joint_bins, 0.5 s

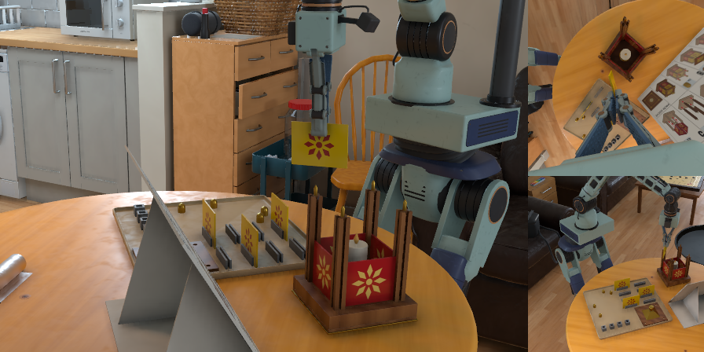R joints -13 30 8 86 -3 66 -100, 531 171 291, -4 1 -100, 86 51 -3, 2. Torso joints 382. Base. Camera 1332 952 535, -63 -72 -29, -76 65 2

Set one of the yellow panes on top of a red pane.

112 155 148 69 116 163 88 0 128 128 128 128
